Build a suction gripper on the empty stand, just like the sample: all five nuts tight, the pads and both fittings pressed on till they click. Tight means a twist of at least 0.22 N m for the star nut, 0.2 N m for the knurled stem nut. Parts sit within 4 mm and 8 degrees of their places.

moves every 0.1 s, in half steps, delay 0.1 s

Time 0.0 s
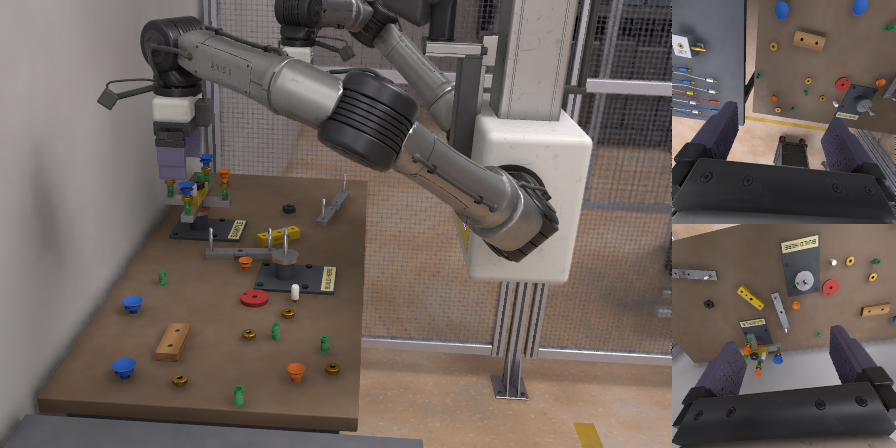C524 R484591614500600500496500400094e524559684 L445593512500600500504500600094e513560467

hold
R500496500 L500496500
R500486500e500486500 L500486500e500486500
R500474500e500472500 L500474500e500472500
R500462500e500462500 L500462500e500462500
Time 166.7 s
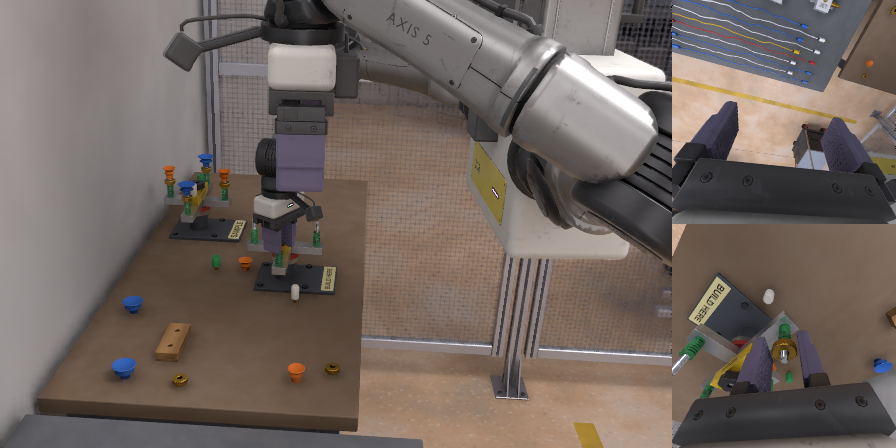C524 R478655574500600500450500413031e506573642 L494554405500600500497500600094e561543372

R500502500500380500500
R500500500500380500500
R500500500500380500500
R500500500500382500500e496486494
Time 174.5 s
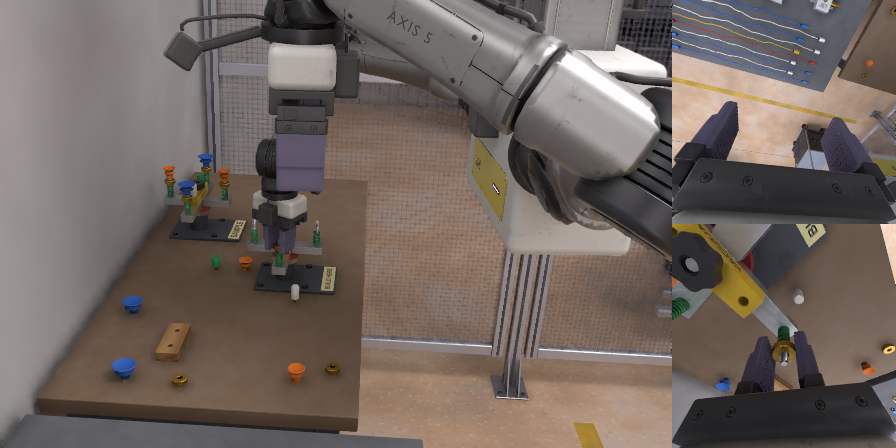C524 R478655574500600500585500447025e504568640 L495554405500600500497500600094e561542371

R498498499500550500500
R498498499500598500500
R497498501500618500500e506514506
R497498501500618500500
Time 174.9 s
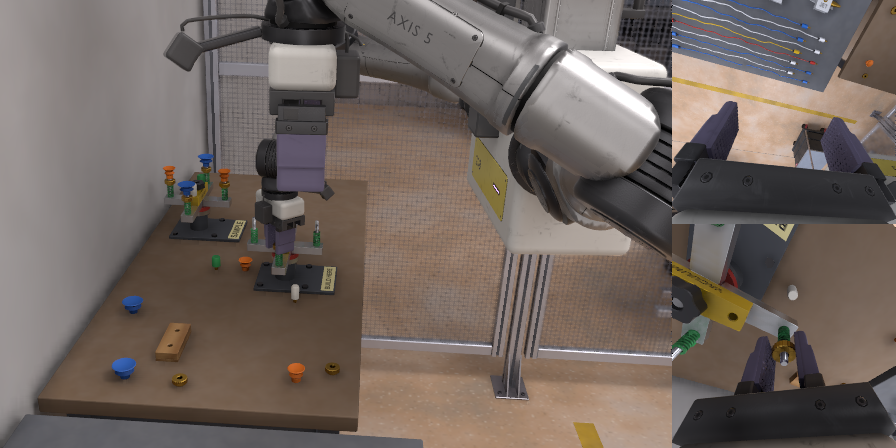C524 R479655573500600500553500415025e505570640 L495554405500600500497500600094e561542371

R497498501500620500500
R497498501500620500500e503508503
R497498501500620500500
R497498501500620500500
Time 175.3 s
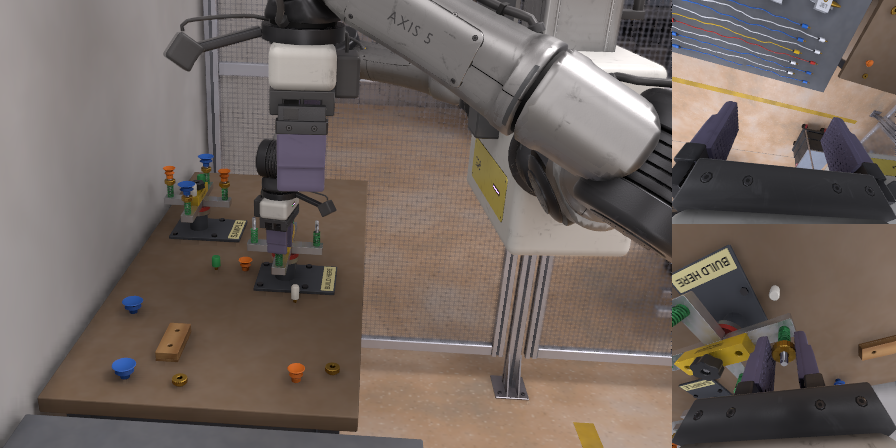C524 R479655573500600500468500405025e506573641 L495554405500600500497500600094e561542371

R497498501500620500500
R497498503500620500500e505510504
R497498503501620498500
R497498503501618498500
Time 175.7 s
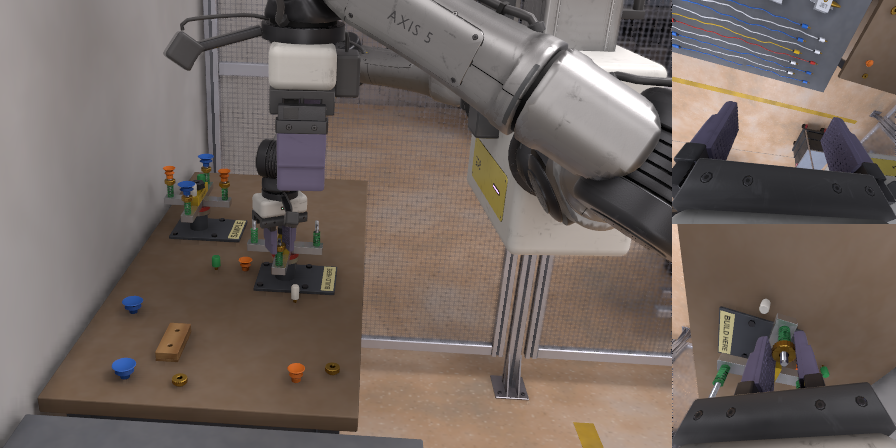C524 R478655573500600500406500465025e507576642 L495554405500600500497500600094e561542371

R499498504500618500500e505510504
R499498504500620500500
R499498504501620498500
R499498502501620498500
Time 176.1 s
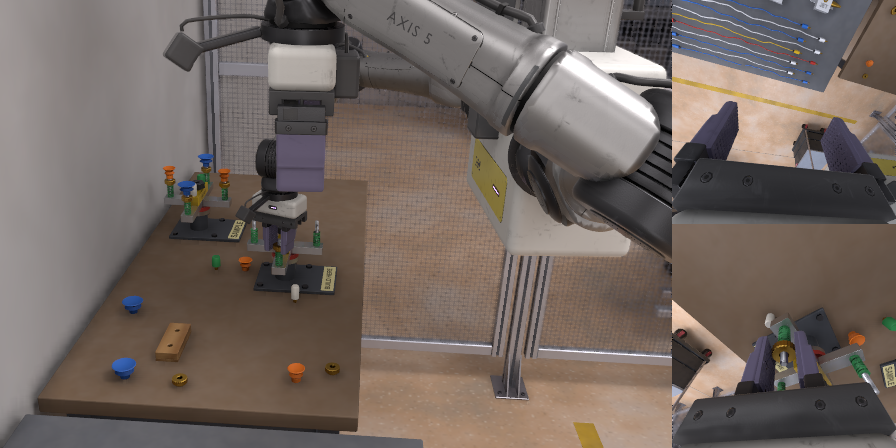C524 R478655573500600499414500551025e508578643 L495554405500600500497500600094e561542372

R499498502501618498500e505510504
R499498502500620500500
R499498502500620500500
R499498502501618498500e504512501
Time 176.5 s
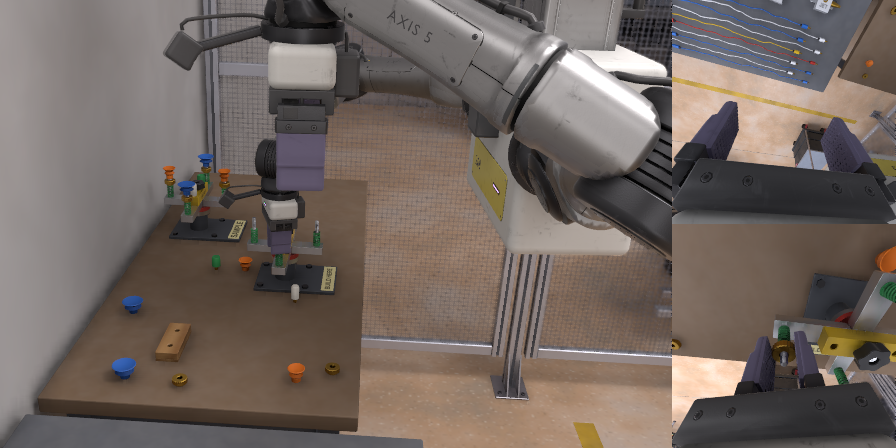C524 R478655573500600500485500599025e509582644 L495554405500600500497500600094e561542371

R499498502501618498500
R499498502500620500500e504508501
R500498500500620500500
R500498500500618500500
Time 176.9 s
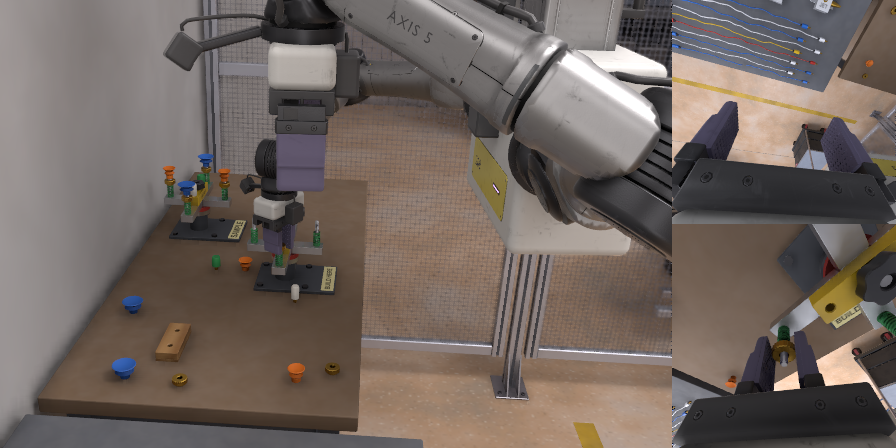C524 R478656574500600500567500574025e510584645 L495554405500600500497500600094e561542371

R500498500500618500500e504510501
R500498500500612500510
R500498500500570500506
hold
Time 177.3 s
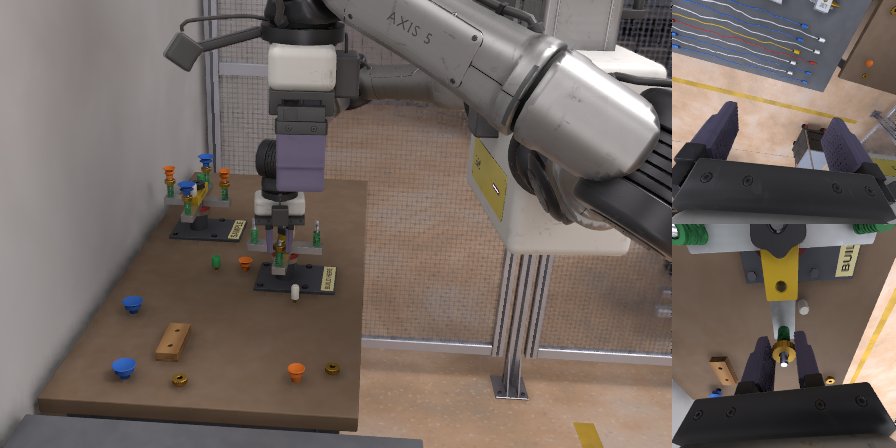C524 R478656574500600500600500502025e512587645 L494554405500600500497500600094e561542371

R498498499500504500500
hold
hold
R502500501501490498500
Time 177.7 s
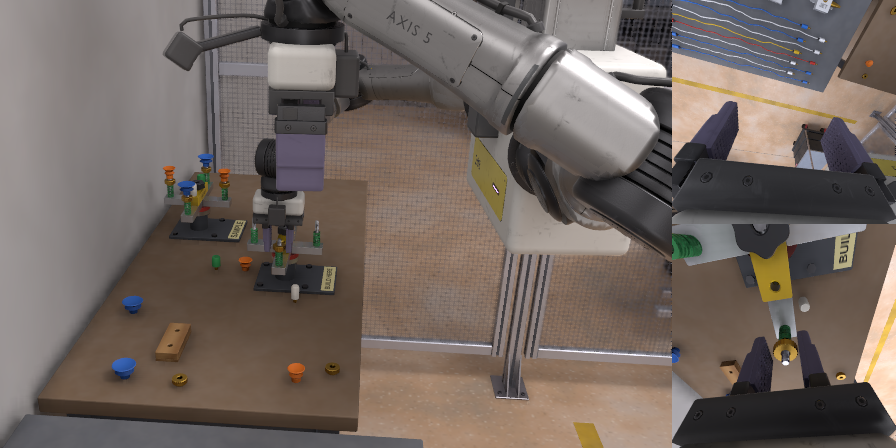C524 R478655574500600500600500497031e512588645 L494554405500600500497500600094e561542371

R500500500500450500500
R500500500500408500500
R500500500500388500500e494486498
R500500500500384500500
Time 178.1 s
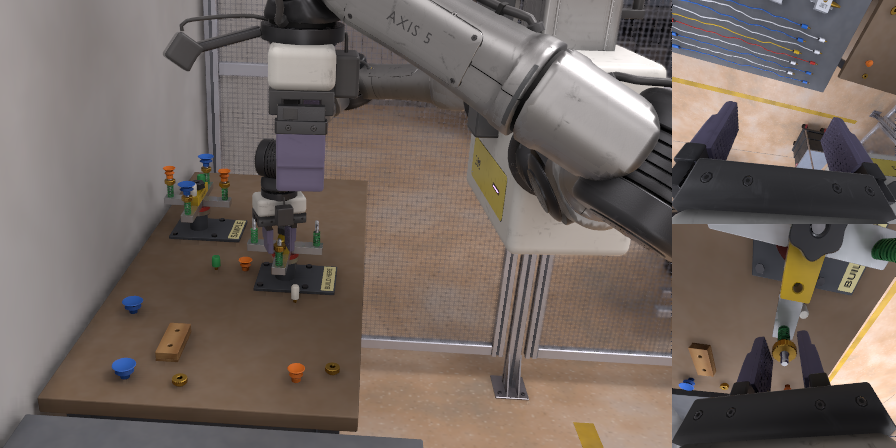C524 R478655574500600500591500542031e511587645 L494554405500600500497500600094e561542371

R500500500500384500500e492480497
R500500500500382500500
R500500500500382500500
R500500500500382500500
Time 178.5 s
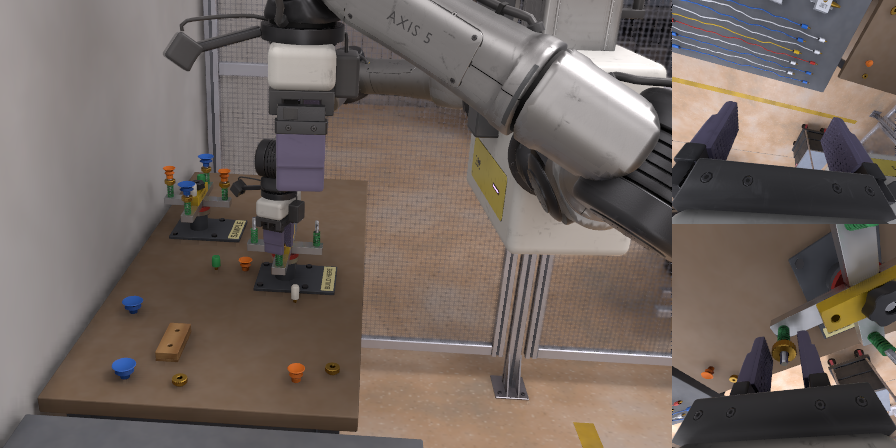C524 R478655574500600500527500596031e510583644 L494554405500600500497500600094e561542371

R500500500500384500500e496482501
R500500500500384500500
R500498500500382500500
R500498500498382499500e496484499
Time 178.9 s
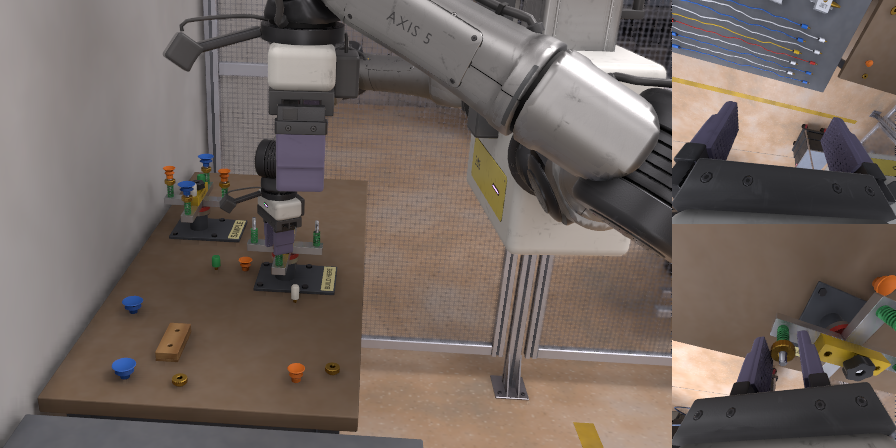C524 R478655574500600500444500583031e509581644 L494554405500600500497500600094e561542371

R500500500500382500500
R500500500500382500500
R500500500500384500500e495486496
R500500500500384500500
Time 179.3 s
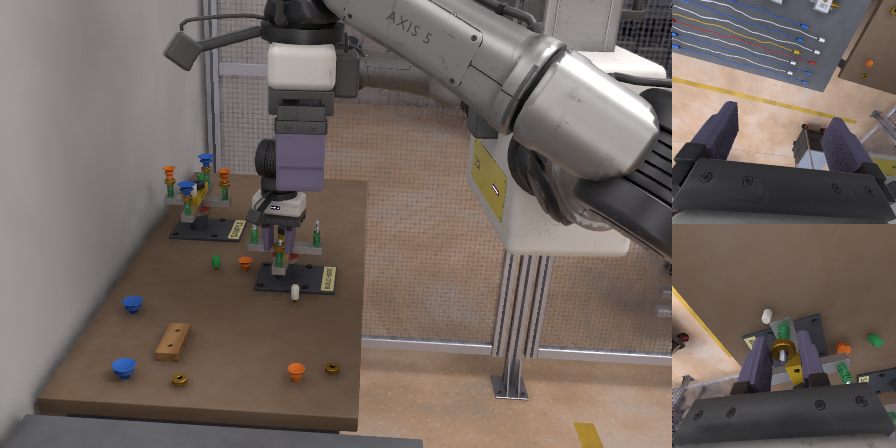C524 R478655573500600500400500509031e508578643 L494554405500600500497500600094e561542372

R500500500500382500500
R500500500500382500500e495486496
R500500500500384500500
R500498500500384500500
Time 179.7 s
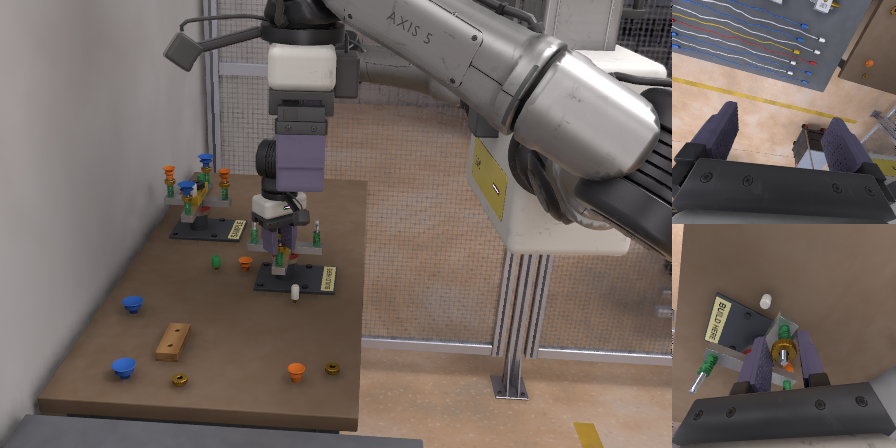C524 R478655573500600500429500430031e507575642 L495554405500600500496500600094e561542371

R500500500500382500500e495484496
R500500500500382500500
R498500499500384500500
R500500500500392500469e494486494 Le500502500
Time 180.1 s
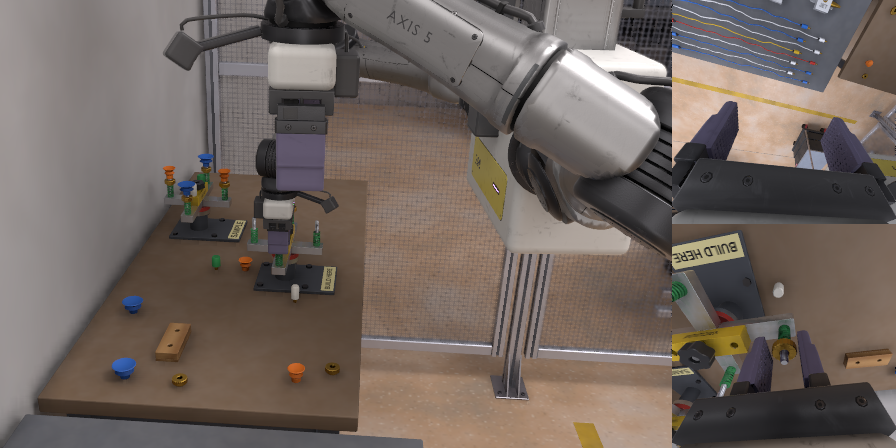C524 R478655573500600500508500400031e506572641 L494554405500600500497500600094e561542371

R500500500500432500500
R500500500500476500500
hold
R500500500500500500500
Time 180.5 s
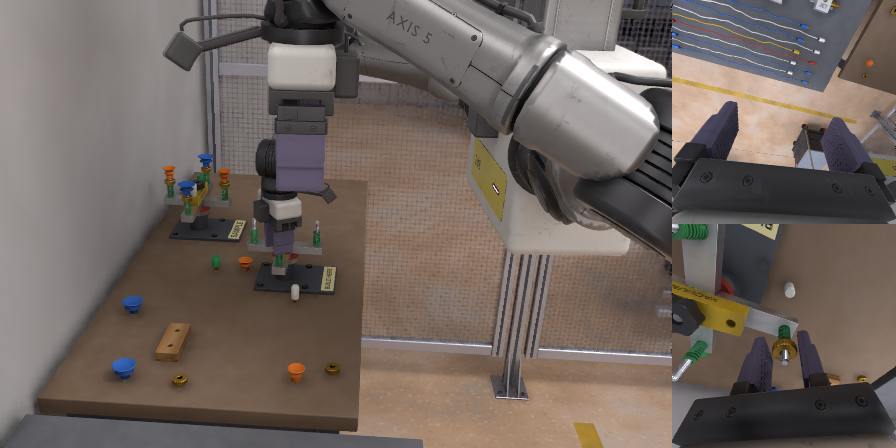C524 R478655573500600500548500412027e505570640 L494554405500600500497500600094e561542371

hold
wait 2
R499500502500546500500
R499500502500592500500
R499500502501610498500e504510506
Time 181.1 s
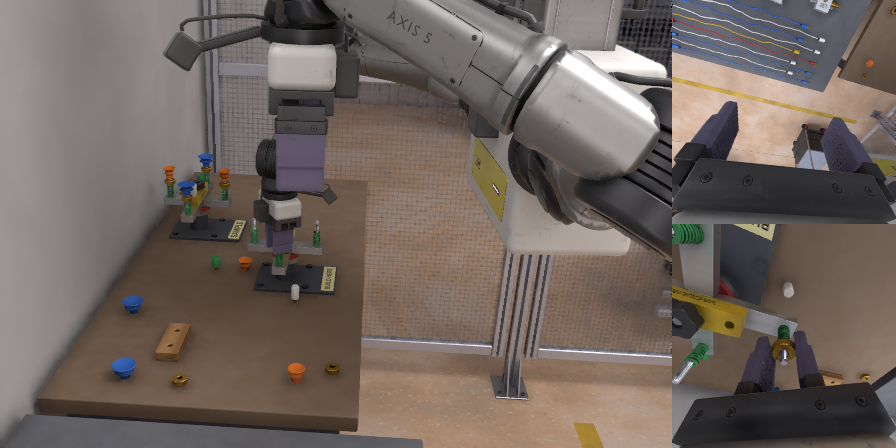C524 R478655573500600500536500407025e505571641 L494554405500600500497500600094e561542371

R499500502501610498500
R499500502500610500500
R499500502500610500500
R499500502500612500500e505512504
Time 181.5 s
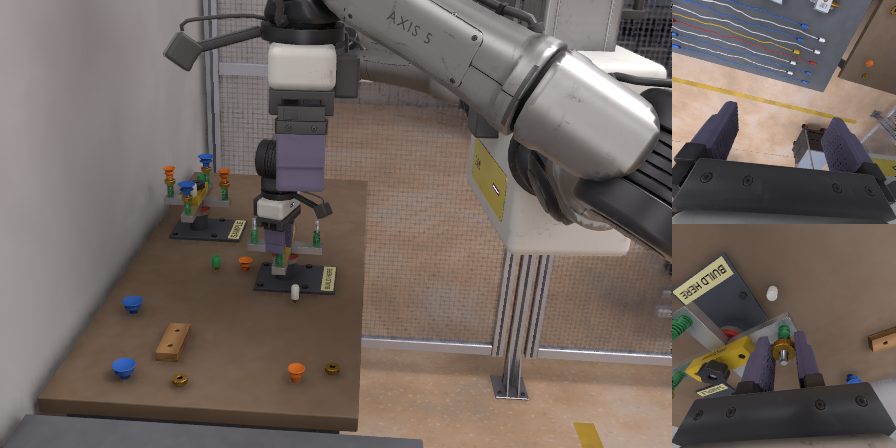C524 R478655573500600500457500410025e506574642 L495554405500600500497500600094e561542371

R500500500500610500500
R500500500500610500500
R500500500500612500500e503508503
R500500500500612500500
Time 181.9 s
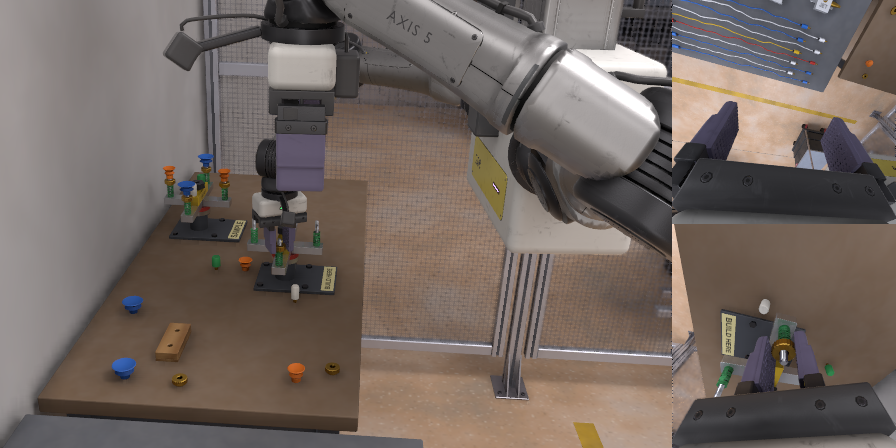C524 R478655574500600500405500470025e508577643 L494554405500600500497500600094e561542371

R498500499501610498500
R498500499501610498500
R498500499500612500500e504512501
R497500501500610500500
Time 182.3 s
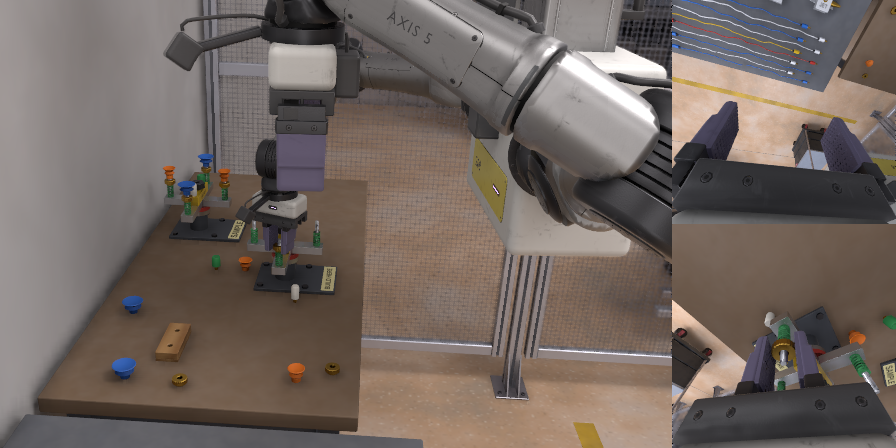C524 R478655574500600500413500550025e508579643 L495554405500600500497500600094e561542372

R497500501500610500500e505510504
R497500501500610500500
R497500501500612500500
R497500501500612500500e504510501
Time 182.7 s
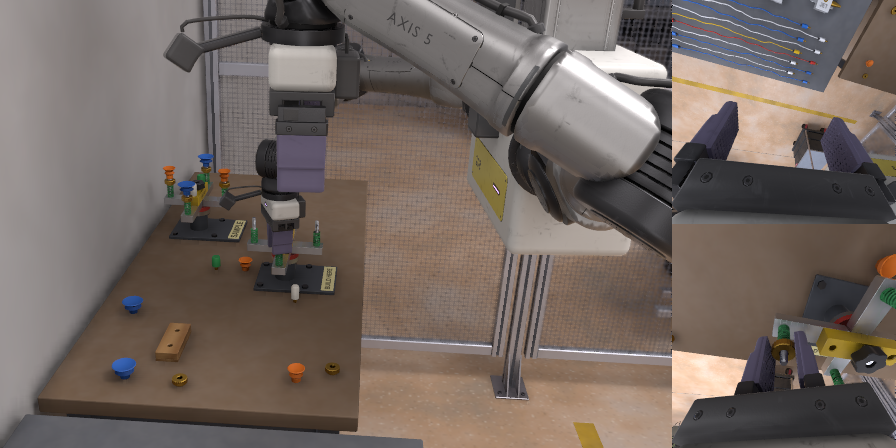C524 R479656573500600500478500597025e509582644 L495554405500600500496500600094e561542371

R497500501500612500500
R497500501500610500500
R497500501500606500500e504510501
R499500502500584500500
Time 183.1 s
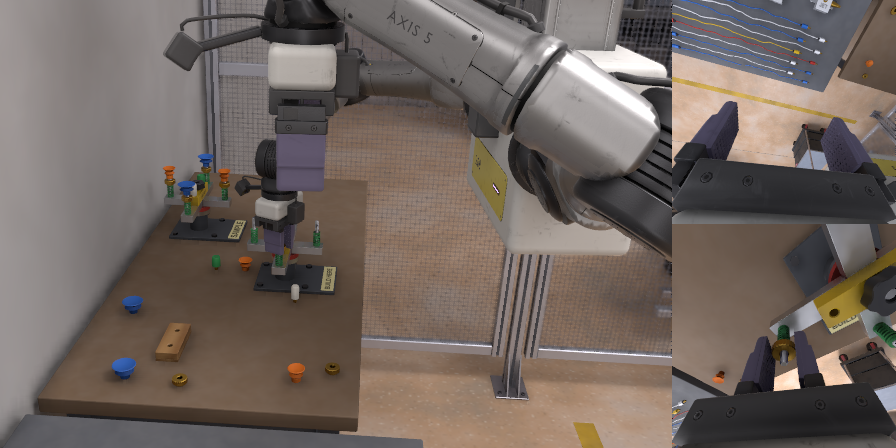C524 R478656573500600500556500583025e511585645 L494554405500600500497500600094e561542371

R500500500500556500500
R500500500500538500500
R500500500500528500500
R500500500500516500500
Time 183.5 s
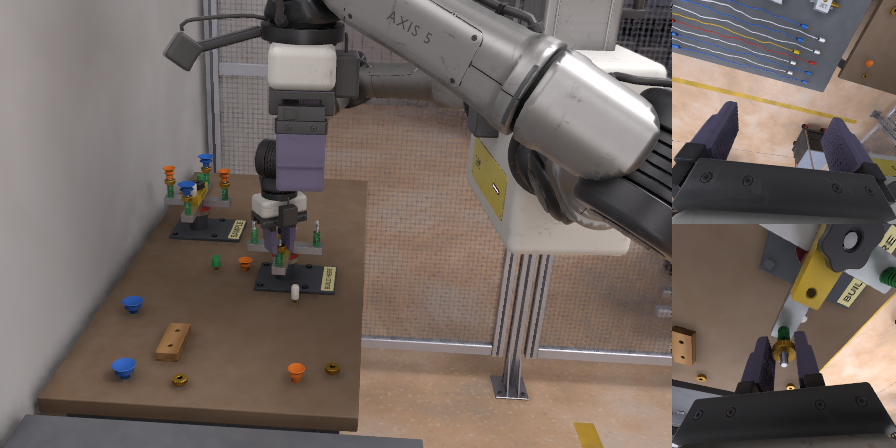C524 R478656574500600500587500549025e511586645 L494554405500600500497500600094e561542371

R501500498500508500500
hold
hold
hold
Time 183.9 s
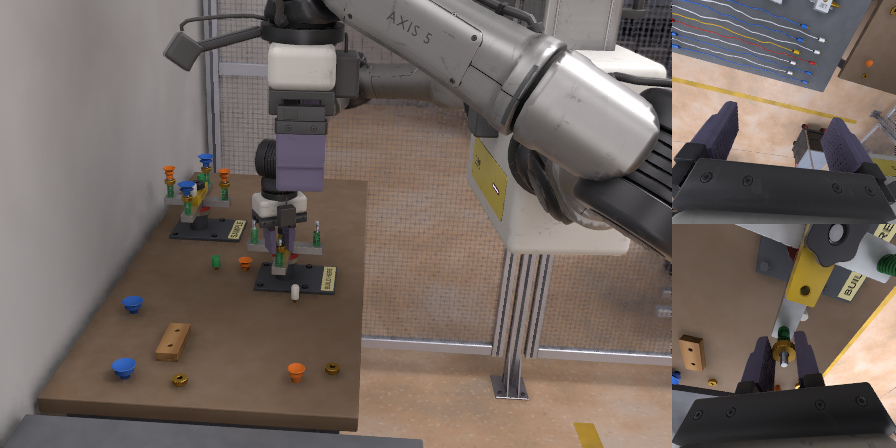C524 R478656574500600500591500542025e511586645 L494554405500600500497500600094e561542371

hold
R500500500500512500500
R500500500500520500500
R500500500500516500500
R498500499500508500500
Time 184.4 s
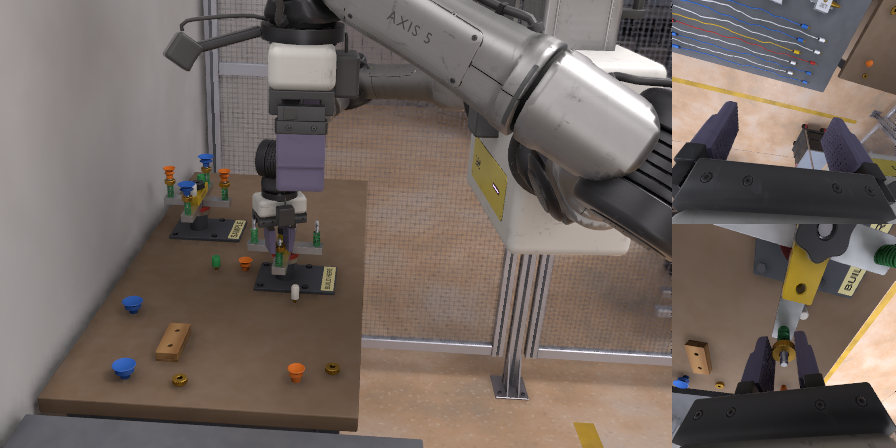C524 R478656574500600500594500534025e511587645 L494554405500600500497500600094e561542371

hold
hold
R500500500500512500500
R500500500500522500500
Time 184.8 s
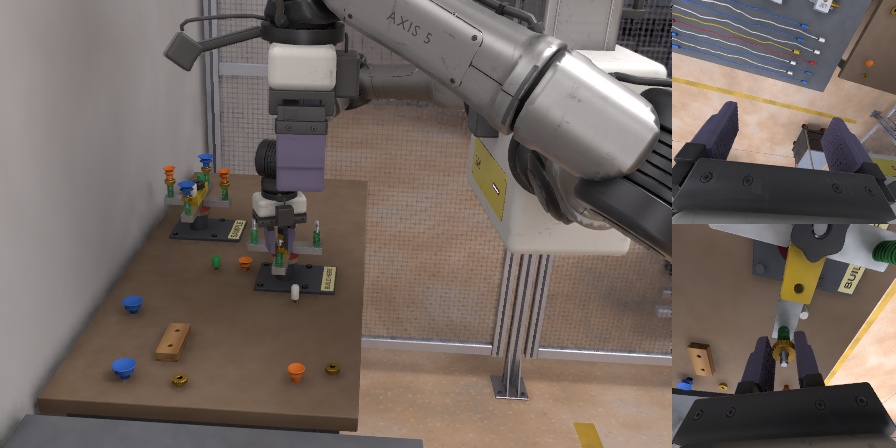C524 R478656574500600500595500532025e511587645 L494554405500600500497500600094e561542371

R500500500500516500500
R498500499500508500500
hold
hold
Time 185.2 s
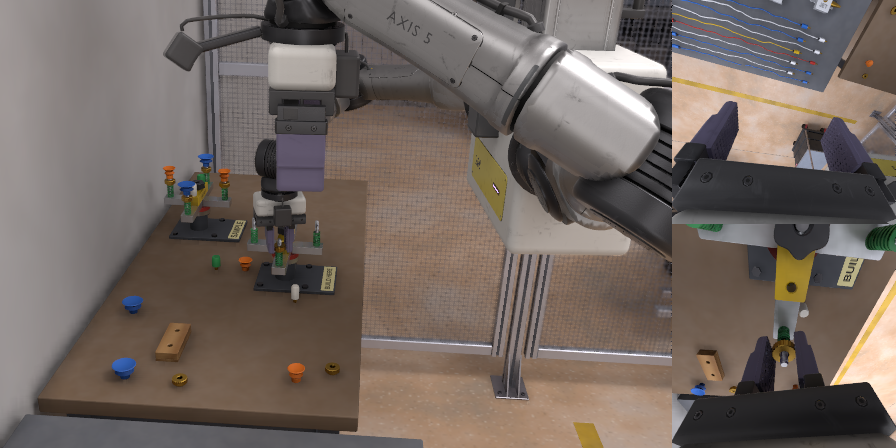C524 R478656574500600500598500522024e512587645 L495554405500600500497500600094e561542371

R498500499500510500500
R498500499500520500500e498496499
R498500499500518500500
hold
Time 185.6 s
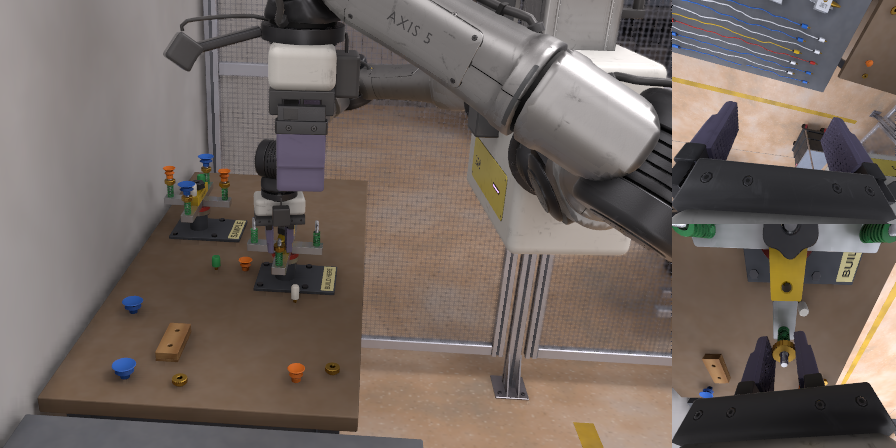C524 R478656574500600500599500514024e511587645 L495554405500600500497500600094e561542371

hold
R498500499499502502510
R498500499499502502507
hold
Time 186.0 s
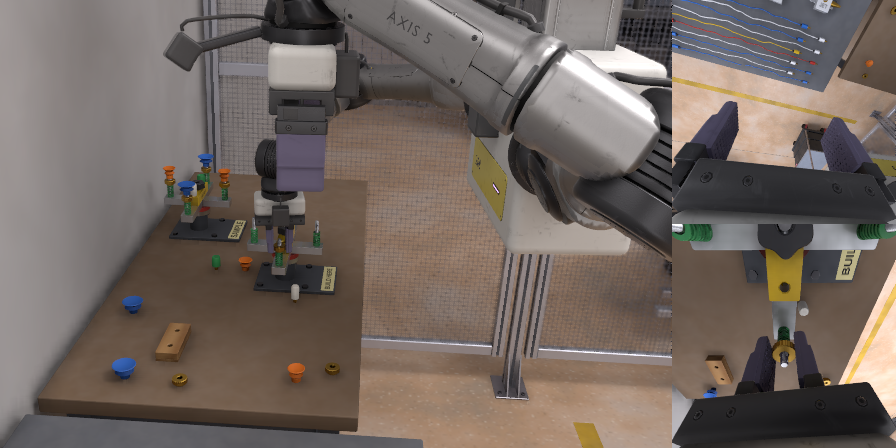C524 R478656574500600500599500513025e511587645 L495554405500600500497500600094e561542371

hold
hold
hold
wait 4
R503500499
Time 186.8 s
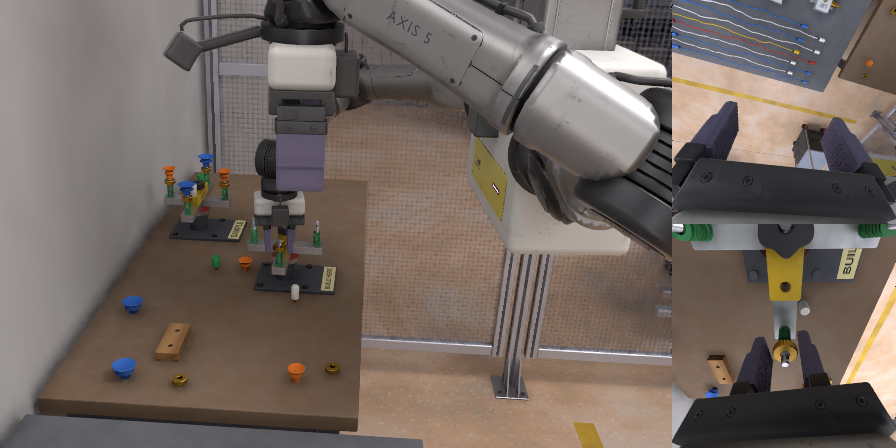C524 R478656574500600500599500512031e512587645 L494554405500600500497500600094e561542371

hold
hold
hold
R500478500
R501456498500496500508
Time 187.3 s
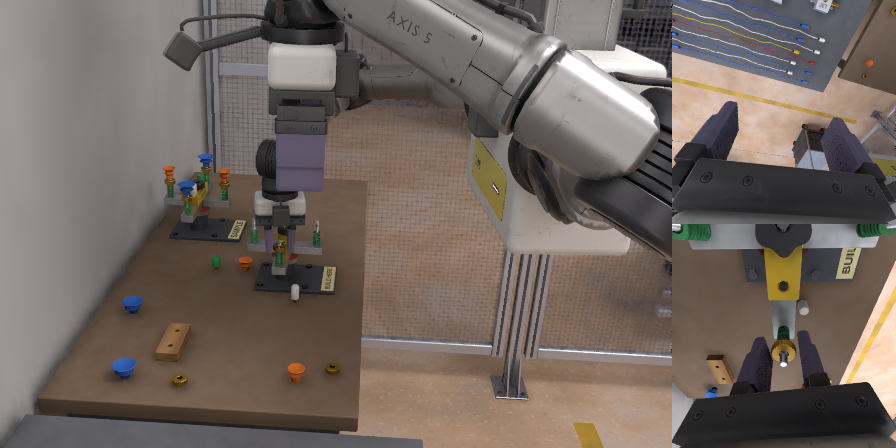C524 R478656574500600500599500512031e512587645 L494554405500600500497500600094e561542371

R505452487500474500500
R512468470501448498500
R522488448500432500500e468494470
R531508430500426500500e456504455
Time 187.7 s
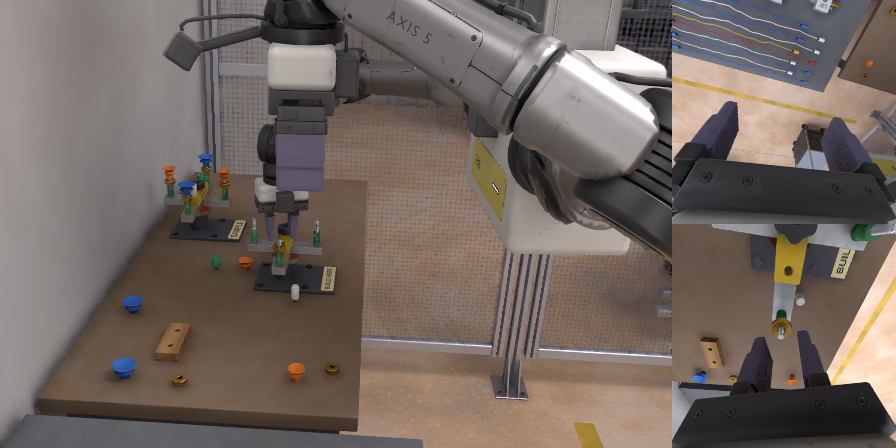C524 R480647571500600500595500531031e510584644 L494554405500600500497500600094e561542371

R537520418500424500500e448512442
R539528412500424500500e446518435
R542534409500426500500e447526422
R542540409500426500500e449530415
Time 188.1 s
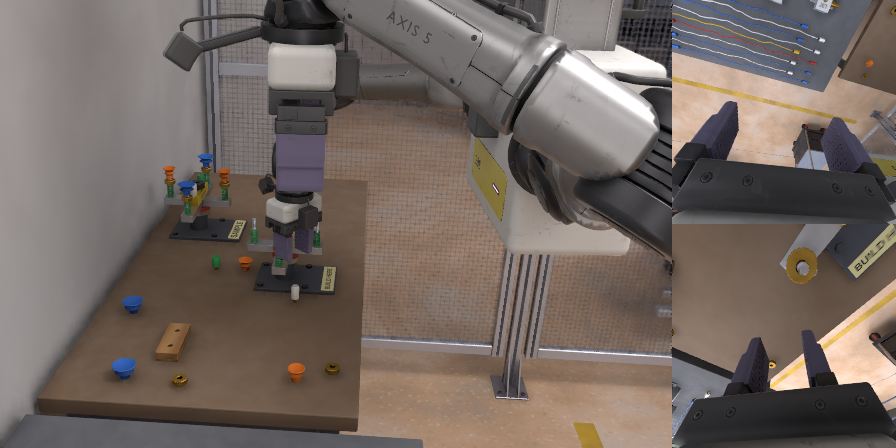C524 R487651554500600500564500577039e500586632 L494554405500600500497500600094e561542371

R543544407500424500500e452530407
R542546409498426499500e458528401
R540550410498426499500
R538554414500426500500
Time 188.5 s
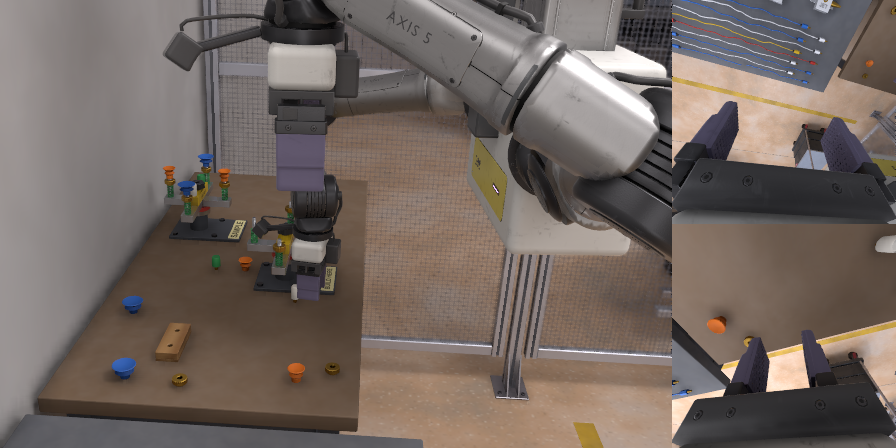C524 R496660534500600500513500599039e489592612 L494554405500600500497500600094e561542371

R538556422500426500500
R532556433498428499500
R520548454498440499500
R511538474500454500500e495508458
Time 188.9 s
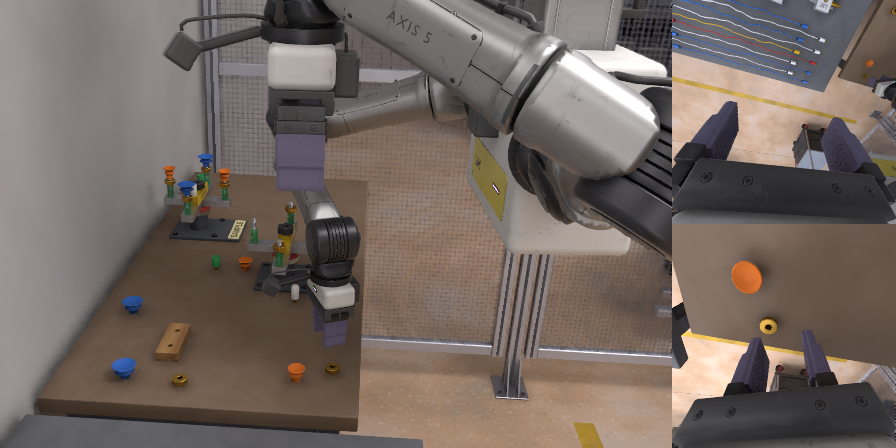C524 R504672517500600500459500591039e485599592 L494554405500600500497500600094e561542371

R505522491500474500500
R501506498
hold
hold
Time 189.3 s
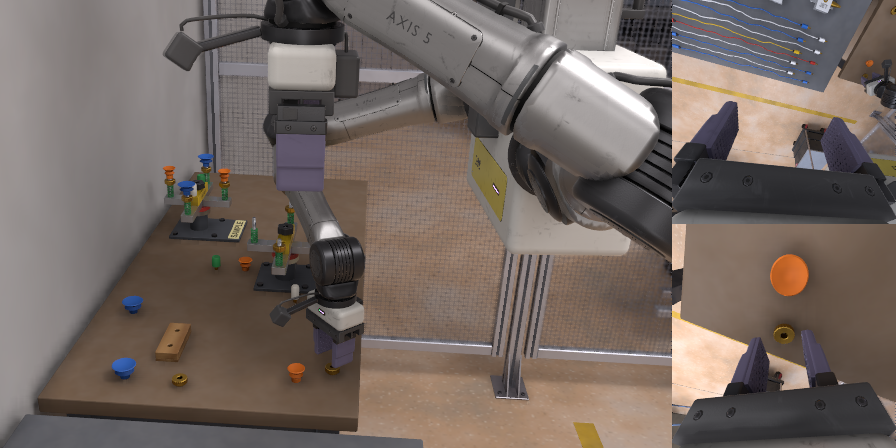C524 R506677514500600500440500580039e485601587 L494554405500600500497500600094e561542371

R498520499
R499538497
R501538498
R500524500499500502461
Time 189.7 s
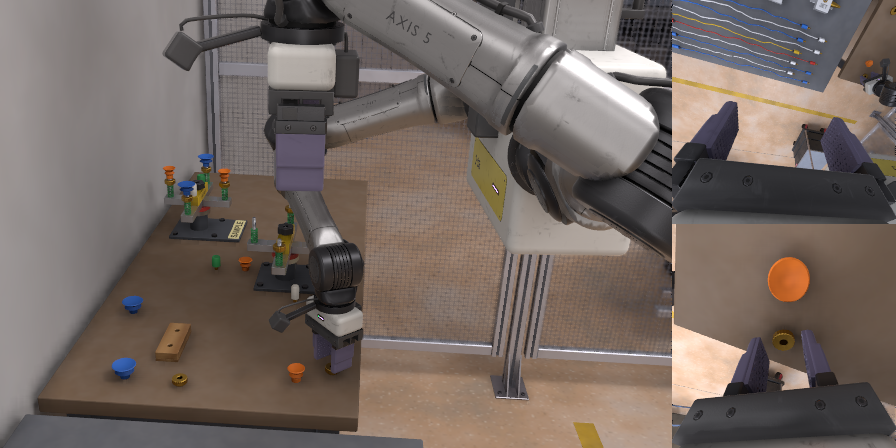C524 R506681514500600500440500580039e486603586 L494554405500600500497500600094e561542371

R499512502
hold
hold
hold
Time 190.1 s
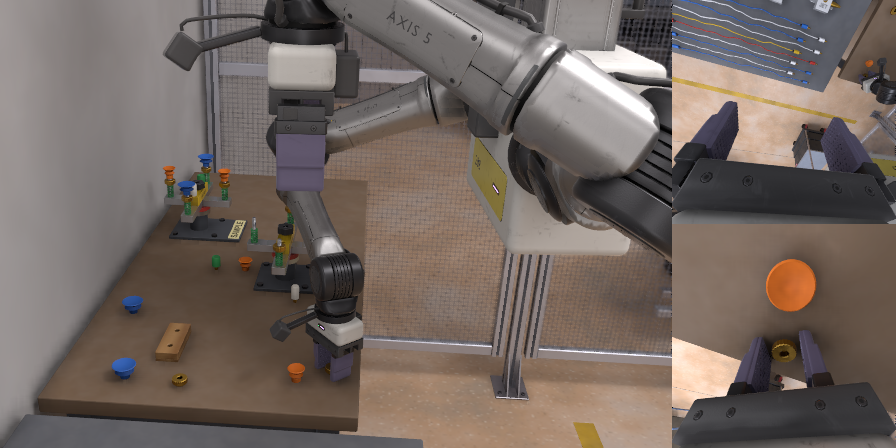C524 R506685514500600500440500580030e486605586 L494554405500600500497500600094e561542371

hold
R500494500500498500500
R499472504500488500500
R494446511500474500500
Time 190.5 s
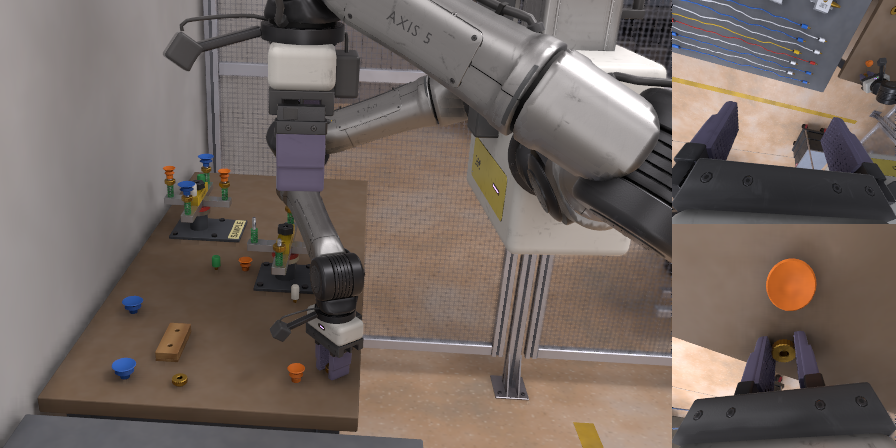C524 R506684514500600500440500580025e486605586 L494554405500600500497500600094e561542371

R483422530500450500500e478416526
R473412552501428498500
R464416572501420498500
R460426586500418500500
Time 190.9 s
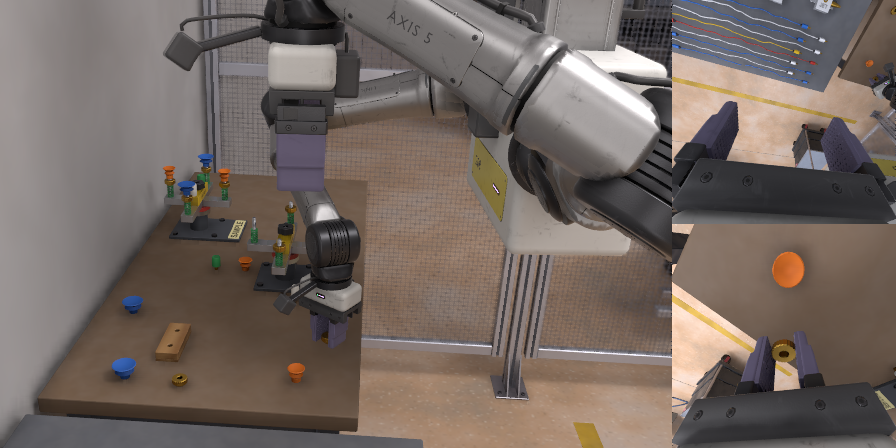C524 R503669520500600500416500554025e483589592 L494554405500600500497500600094e561542371

R455434592500418500500
R452442596502418501500e529412588
R451450599502418501500
R452454602500418500500
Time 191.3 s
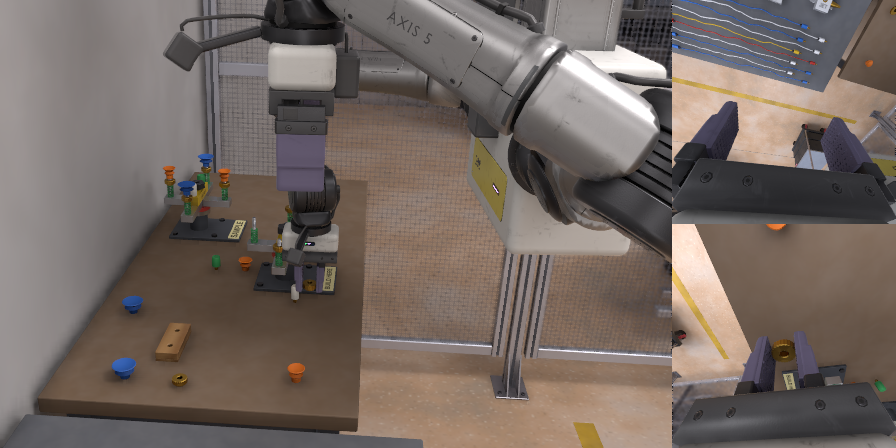C524 R493655539500600500400500496025e486570611 L494554405500600500497500600094e561542371

R451460604501418498500
R449464603502418501500
R448470602502418501500e557468573
R450476601502418501500
